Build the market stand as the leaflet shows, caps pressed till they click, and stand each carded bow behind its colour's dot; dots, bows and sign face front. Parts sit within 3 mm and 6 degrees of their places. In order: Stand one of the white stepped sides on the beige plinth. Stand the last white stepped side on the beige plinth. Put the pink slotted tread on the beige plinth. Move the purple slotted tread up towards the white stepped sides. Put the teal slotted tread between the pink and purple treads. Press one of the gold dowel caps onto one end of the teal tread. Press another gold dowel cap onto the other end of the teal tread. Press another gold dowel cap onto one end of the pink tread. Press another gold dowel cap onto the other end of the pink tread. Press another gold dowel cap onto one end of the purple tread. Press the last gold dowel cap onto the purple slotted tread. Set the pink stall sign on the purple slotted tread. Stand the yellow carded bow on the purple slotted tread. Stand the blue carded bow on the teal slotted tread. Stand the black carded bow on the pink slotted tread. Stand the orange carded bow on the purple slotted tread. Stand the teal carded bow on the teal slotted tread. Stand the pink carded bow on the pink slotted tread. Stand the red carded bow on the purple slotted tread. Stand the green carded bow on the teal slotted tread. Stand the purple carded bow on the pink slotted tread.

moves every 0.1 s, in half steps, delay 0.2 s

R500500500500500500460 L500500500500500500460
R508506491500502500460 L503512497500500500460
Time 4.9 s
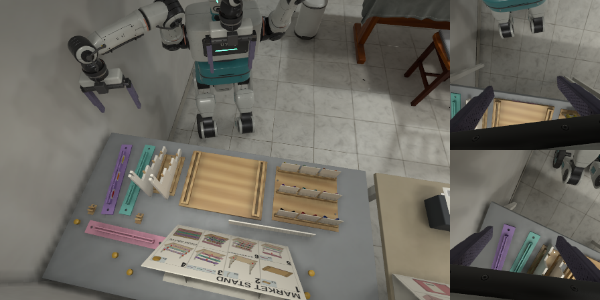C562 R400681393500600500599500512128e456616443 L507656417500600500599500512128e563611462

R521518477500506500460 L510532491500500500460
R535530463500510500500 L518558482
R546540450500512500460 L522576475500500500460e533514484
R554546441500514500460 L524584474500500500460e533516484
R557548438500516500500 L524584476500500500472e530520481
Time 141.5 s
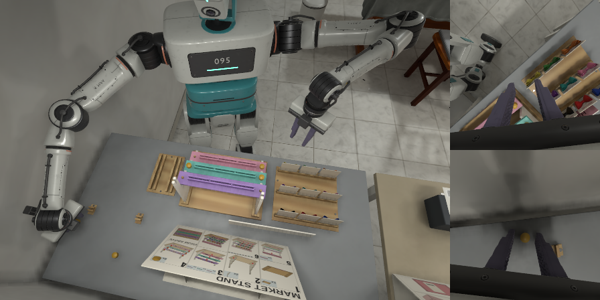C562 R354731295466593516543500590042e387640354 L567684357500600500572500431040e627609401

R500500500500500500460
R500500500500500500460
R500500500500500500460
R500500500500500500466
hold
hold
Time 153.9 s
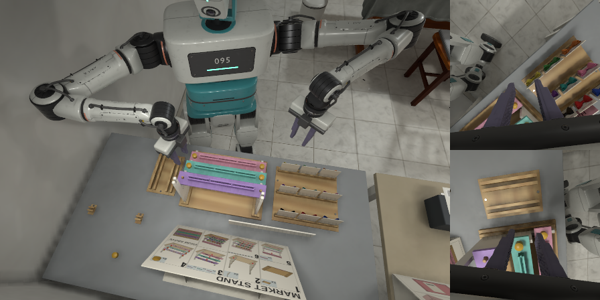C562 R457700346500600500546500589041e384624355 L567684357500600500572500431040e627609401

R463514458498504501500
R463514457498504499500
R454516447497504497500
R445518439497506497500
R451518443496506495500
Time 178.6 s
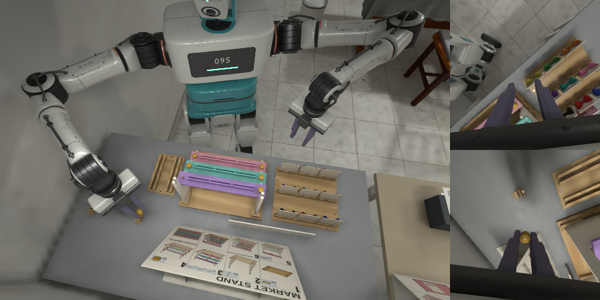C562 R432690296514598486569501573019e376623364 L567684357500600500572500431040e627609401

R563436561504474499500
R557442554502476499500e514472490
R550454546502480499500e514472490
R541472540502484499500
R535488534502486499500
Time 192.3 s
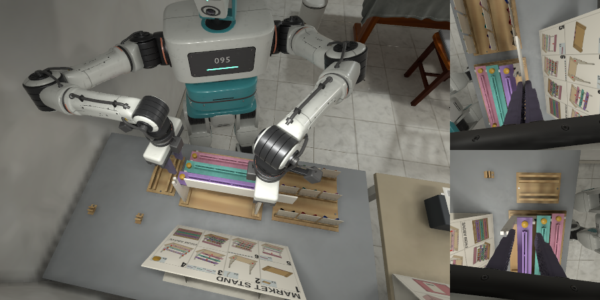C562 R462668326499600501532500595040e393609351 L524656299502600500482500402003e572598356

L449530525
L473542514
L488540503
L498524501
hold
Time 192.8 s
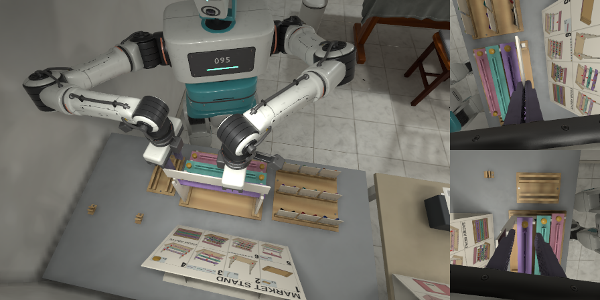C562 R462668326499600501532500595040e393610351 L509661306501600500481500402003e565597356

hold
L502500499
L503504497
L505508495499500498500
L505508495
L501510498
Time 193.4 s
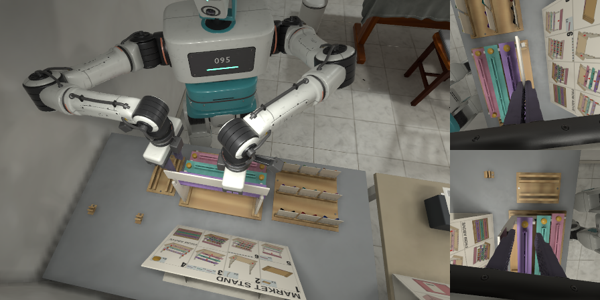C562 R462668326499600501532500595040e393610351 L510663306501600500481500402003e566599355

L501508502
L500506506
L502504506
L502504508
L502504508
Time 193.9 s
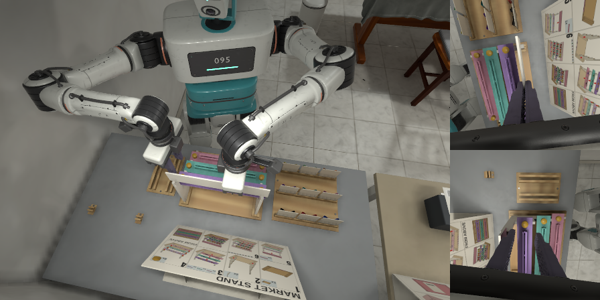C562 R462668326499600501532500595040e393610351 L510665306502600499481499402003e566599355

hold
L499500504
L498502499
L498502494
L498500492500500500500
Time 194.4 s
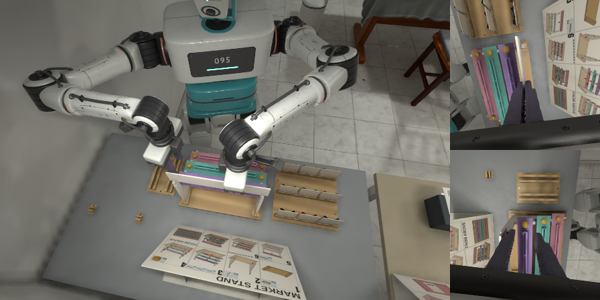C562 R462668326499600501532500595040e393610351 L510665306501600499482499402003e567599355

L498500494
L499504498
L501508502
L502510501
L502512499e502498501
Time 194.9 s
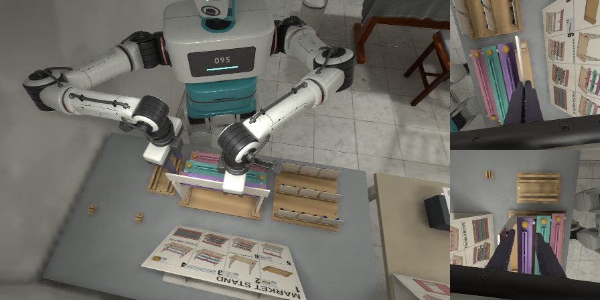C562 R462668326499600501532500595040e393610351 L510666306502600500481500402003e566600354

L499512498500502500500
L498510499
L500510500
L500512500
L499510498
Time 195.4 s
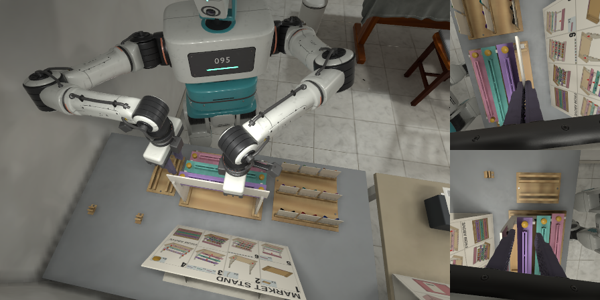C562 R462668326499600501532500595040e393610351 L510669306502600500481500402003e566601354

hold
L501504498
hold
hold
R498480499e501486504 L500504500499500498519
R491460496e498478509 L500500500
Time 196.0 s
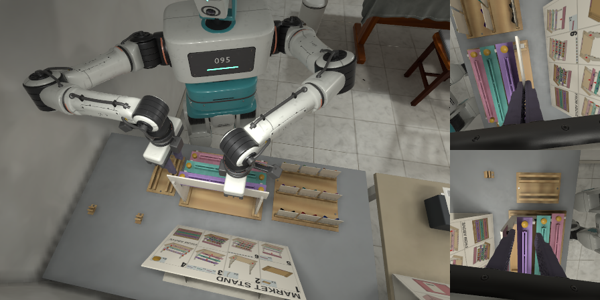C562 R462668326499600501532500595040e393610351 L510671306501600500481500402003e567602354

R479462491 L502482499
R468476488 L502460499499500498525
R459494487 L508446506
R454508486 L519448515
R445522482500500500500 L529468521e530476517
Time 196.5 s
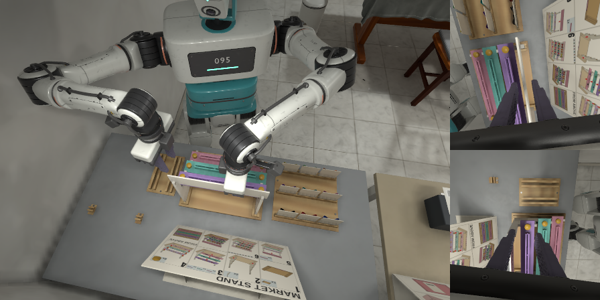C562 R457661324499600501532500595040e391607354 L510665306501600500481500402028e567600355

R438532480 L531490522
R445530482 L539510526500500500500
R463522488 L547524532
R484512494 L559540539
L565554544e576514524
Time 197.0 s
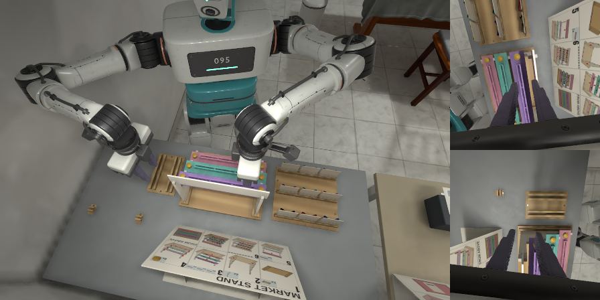C562 R442667319500600501532499595040e382613360 L519661312501600499481499402028e576596359

R500500500 L565562546e573516529
L563564545e569522530
L564566542e565528529
L565566544e564528534
L563564545e560532535
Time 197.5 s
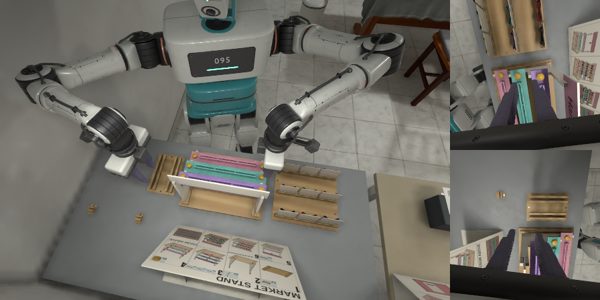C562 R441668319499600501532499595040e381614361 L537677324501600499481499402028e596600366

L562564543e557532538
L562566543e553532541
L562564543502500501500e550530546
L560560541e547532547
L555556539
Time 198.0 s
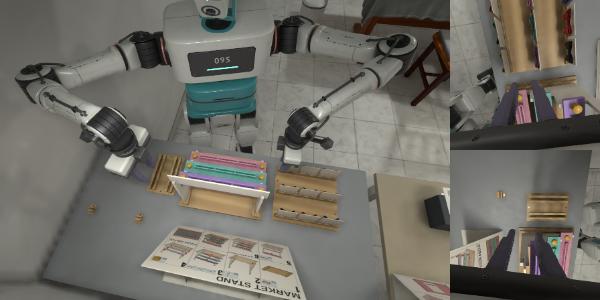C562 R441668319499600501532499595040e381614361 L555695337501600499481499402028e613609376

L542542530
L528528519
L513514509
hold
hold
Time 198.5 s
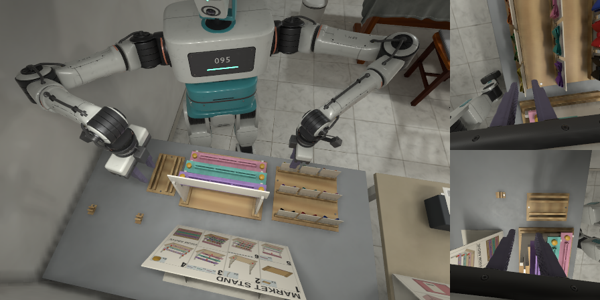C562 R441668319499600501532500595040e381614361 L566707345500600500481500402028e623617387

L500518500
L498538501
L498542501500498500500
L499536498
L500520500
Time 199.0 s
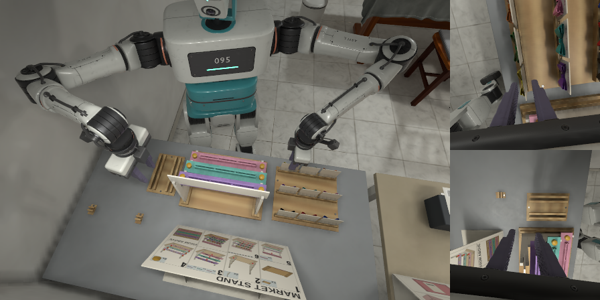C562 R441668319499600501532500595040e381614361 L566712345501600500481500402028e623618386

L500506500
hold
L500500500498500501472
hold
hold
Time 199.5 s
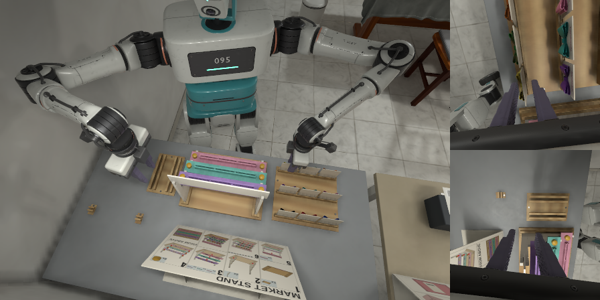C562 R441668319499600501532500595040e381614361 L566716345500600500482500402028e622621385

hold
hold
hold
L500496500
L500474500
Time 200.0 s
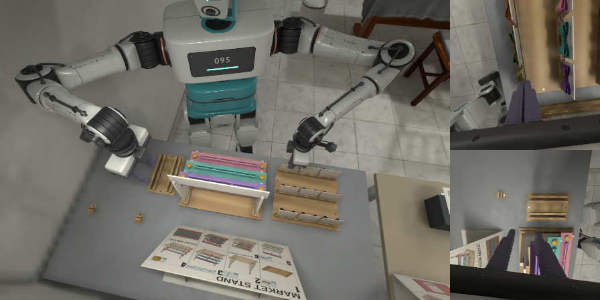C562 R441668319499600501532500595040e381614361 L566716345500600499482499402001e623621386

L498450499e500474508
L494424500e499464511
L485410498e496462507
L462416490e476460480
L435432483
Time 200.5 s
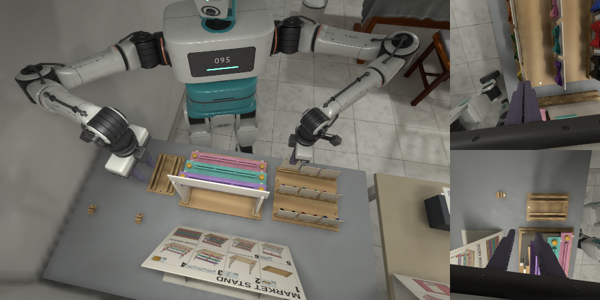C562 R441668319499600501532500595040e381614361 L565703345500600499482499402001e623616388

L413452479502500499500
L402468476
L397474475e422472431
L399474475e418472440
L399474475e416478447
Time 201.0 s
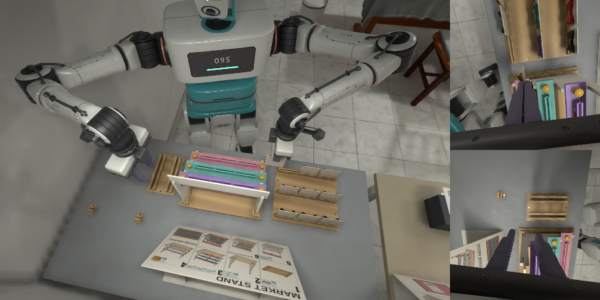C562 R441668319499600501532500595040e381614361 L544688339501600500482500402001e611606375

L399474475e414484452
L399472475e411486459
L399472475e409490466
L399474475e409494472
L397474475e404496477
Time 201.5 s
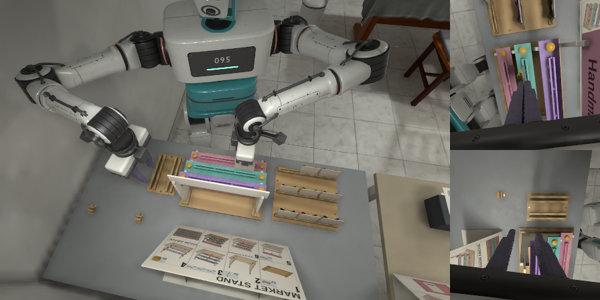C562 R441668319499600501532500595040e381614361 L515680332501600500482501402001e586600360

L399474475e402498484
L402476476e401502489
L410482478e409508495
L424490480e421510500
L450506485
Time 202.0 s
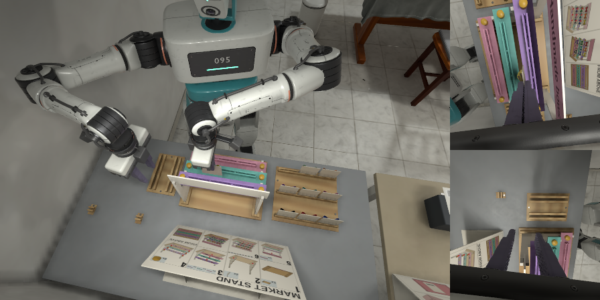C562 R441668319499600501532500595040e381614361 L487673326501600500482501402001e558599354

L475516493
L493512496
R500500500 L499504498
hold
hold
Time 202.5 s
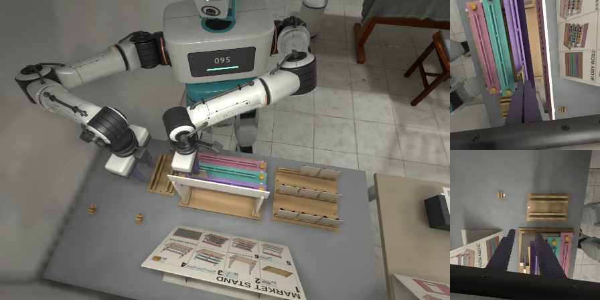C562 R441668319499600501532500595040e381614361 L477675323501600500482500402001e545602354

hold
L502504499
L504508501
L504510501501500502500
L502510499
L500512500
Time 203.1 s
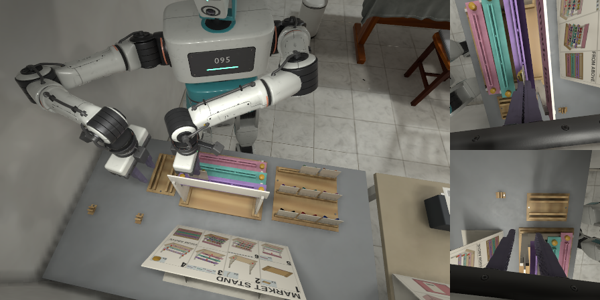C562 R441668319499600501532500595040e381614361 L478676323500600500482500402001e546603354

L500512500
L500510500
L500510500
L500510500
L500512500
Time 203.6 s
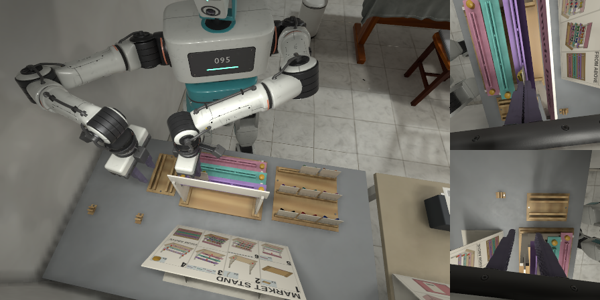C562 R441668319499600501532500595040e381614361 L478679323500600500482500402001e547604353

L500510500
L500506500
hold
hold
L500502500500500500519
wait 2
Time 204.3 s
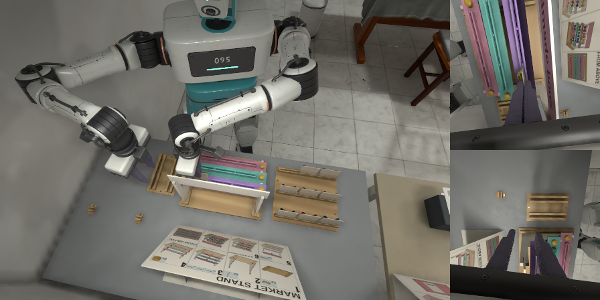C562 R441668319499600501532500595040e381614361 L478681323500600500482500402001e547605353

hold
hold
hold
L502488499
L504466501
L515456502500500500508
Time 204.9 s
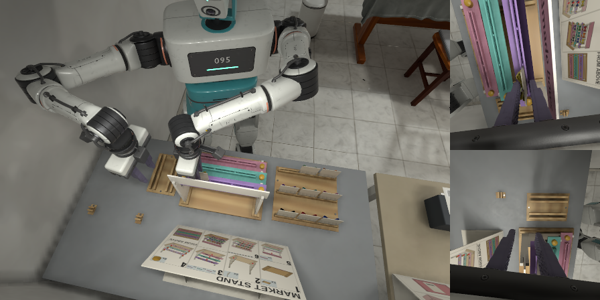C562 R441668319499600501532500595040e381614361 L478681323500600500482500402020e547606353

L532466503e529474506
L543482504
L547498503
L557510504
L576520505e572498504
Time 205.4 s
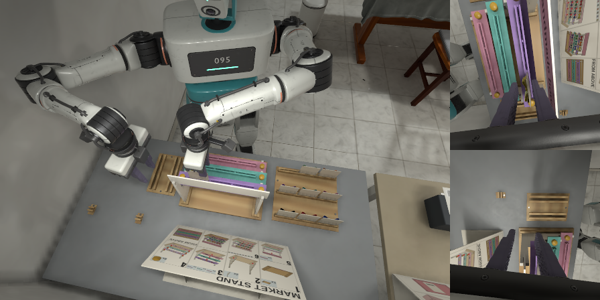C562 R441668319499600501532500595040e381614361 L486673324500600500482500402028e553600354

L591524507e584498511
L600526509e592504515
L603528510e593510519
L603530510e588512525
L602530508e583514530
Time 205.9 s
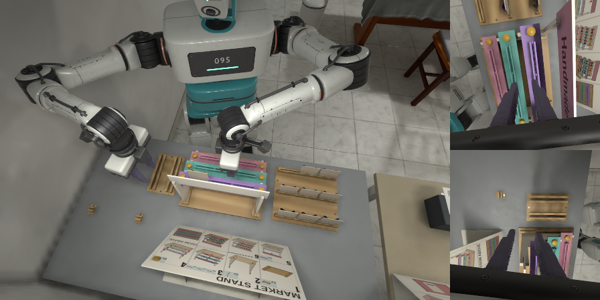C562 R441668319499600501532500595040e381614361 L509679326499600499482499402028e575600356

L602530506e581518535
L602530500e575520537
L601530490e567522537
L597530475e553522533
L593532461
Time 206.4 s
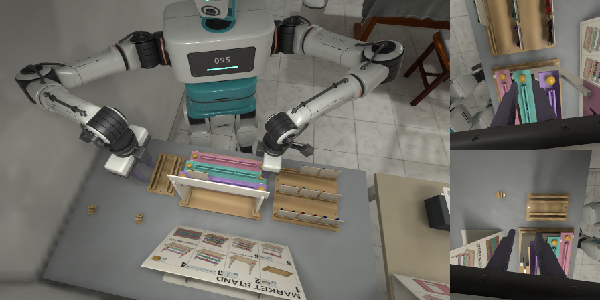C562 R441668319499600501532500595040e381614361 L538687327499600500482499402028e599605365

L589530448
L586530442
L585528440
L585528440
L582530439e498520494
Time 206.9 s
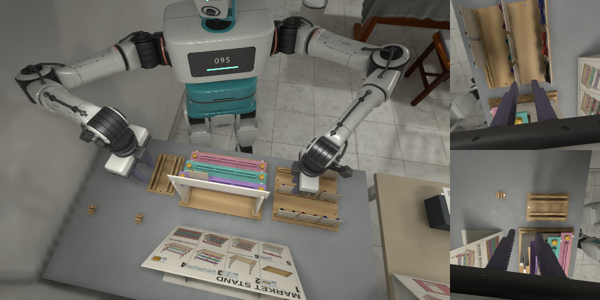C562 R441668319499600501532500595040e381614361 L564696314499600501482500402028e609613371

L582530439e490518486
L581528440
L577526443
L565522452
L546516464
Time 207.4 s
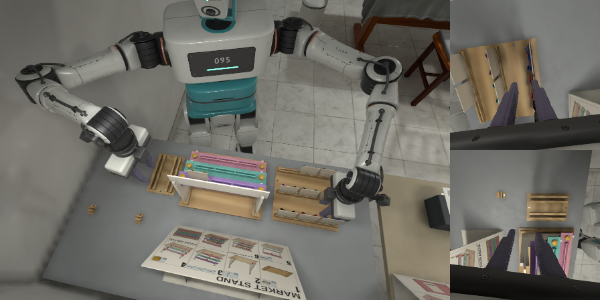C562 R441668319499600501532500595040e381614361 L587704298499600501482501402028e608620368

L525508478
L510502491
hold
hold
L498518499
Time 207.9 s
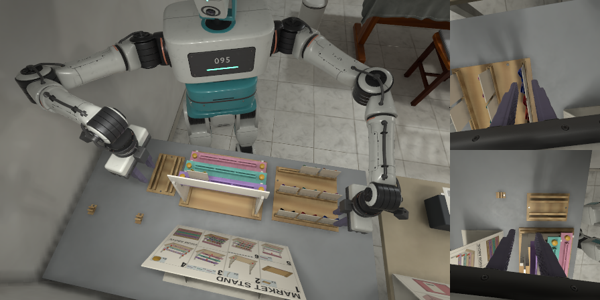C562 R441668319499600501532500595040e381614361 L596707291500600500482500402028e604625364

L498538499499500498500
L498542499
L500534500
L500518500
L500506500
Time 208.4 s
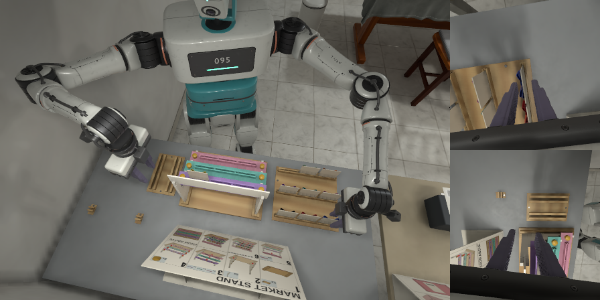C562 R441668319499600501532500595040e381614361 L596715291501600500482500402028e603628363

hold
L500500500500500500472
hold
hold
hold
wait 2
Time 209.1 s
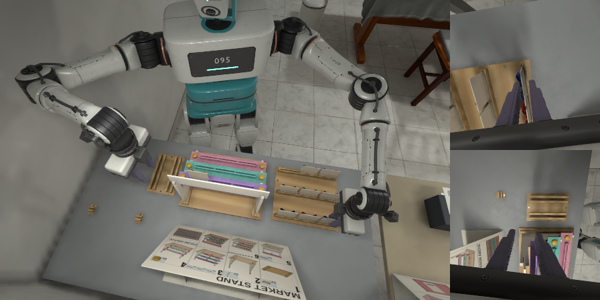C562 R441668319499600501532500595040e381614361 L596716291501600500482500402007e603630363

L500496500
Re500500500 L500474500e503480503
L500448500e507468509
L498422501e507460509
L494406502e505452511
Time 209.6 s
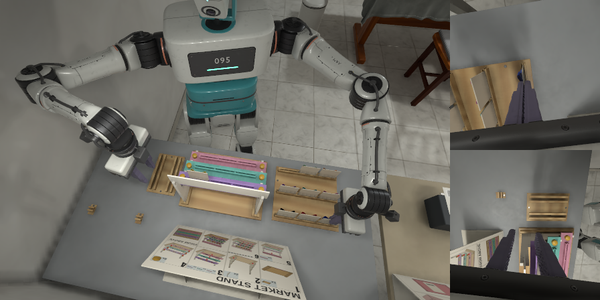C562 R441668319499600501532500595040e381614361 L596714291501600500482500402001e603628364

L474402510
L450412521
L430434530
L415452537e501464512
L407462539e496468507
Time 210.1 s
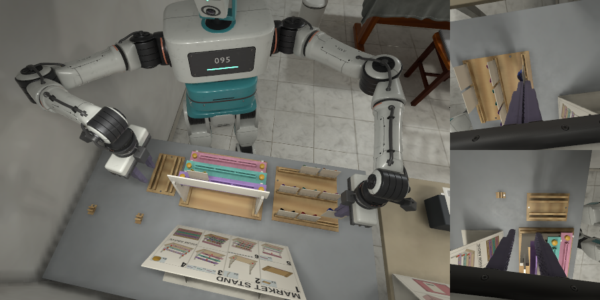C562 R441668319499600501532500595040e381614361 L590690293501600499482500402001e605616367

L403464540e488470501
L403464540e483470499
L405464539e480472495
L404466542e474474491
L406470541e470474490
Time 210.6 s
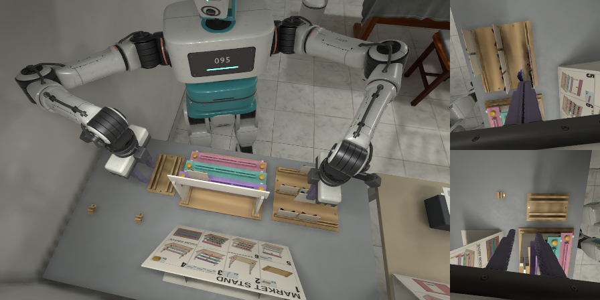C562 R441668319499600501532499595040e381614361 L564678304501600499482499402001e603606368

L414480535e468480488
L425490530e470486488
L441498525e476490490
L452502520
L442508523
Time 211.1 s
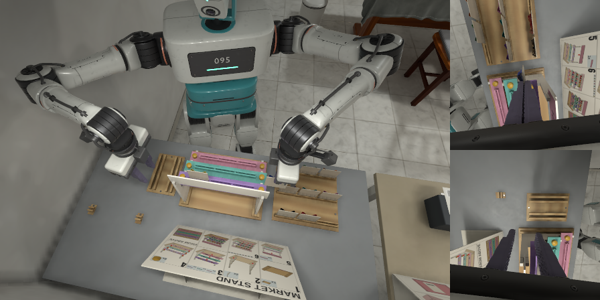C562 R441668319499600501532499595040e381614361 L540671314501600500482500402001e595600365

L424512532
L411518538e448492479
L403520540e440494478
L401522541e433498477
L401524541e430500480
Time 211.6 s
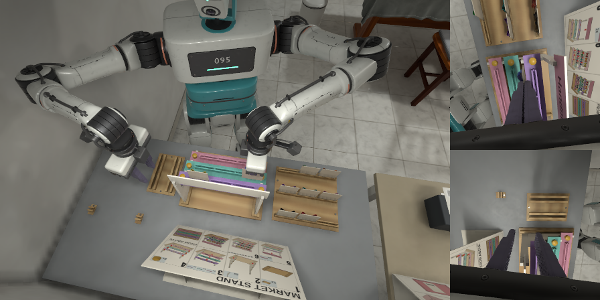C562 R441668319499600501532500595040e381614361 L521674322501600500482500402001e585598360

L403524540e424502482
L403522540e423504486
L411520538e424506490
L422520533e434508494
L448524521
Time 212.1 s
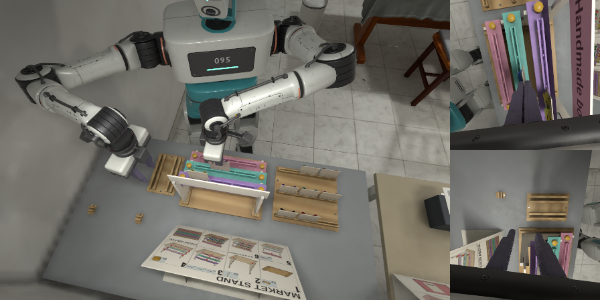C562 R441668319499600501532500595040e381614361 L493680334501600500482500402001e563598355

L474526512
L491518505
hold
hold
hold
